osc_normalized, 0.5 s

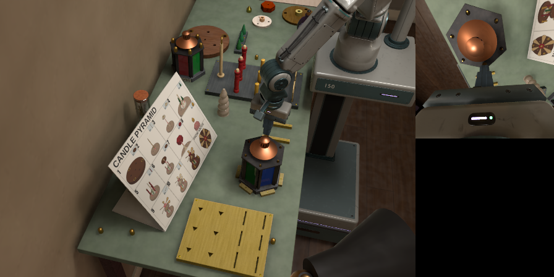R 440 -245 170, 0 0 -100, -19 -98 0, 0. Base. Camera 1329 -210 1145, -63 -16 -76, -24 97 0

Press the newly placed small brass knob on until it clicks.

[0.001, -0.001, -0.073, 0.000, 0.000, 0.000, 1.00, 0.000, 0.000, 0.000]
